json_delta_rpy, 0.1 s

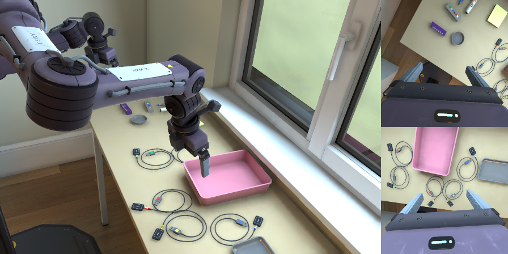R 419 -414 223, 23 6 -97, 9 -99 -4, 110. L 400 151 216, 15 -1 -99, 42 -90 8, 110. Base. Camera -9 -1004 822, 48 68 -56, 84 -54 7

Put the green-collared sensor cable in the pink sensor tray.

{"right": {"position": {"x": 8.9, "y": 3.0, "z": -12.3}, "rotation": {"roll": -1.0, "pitch": -1.9, "yaw": 1.5}}}
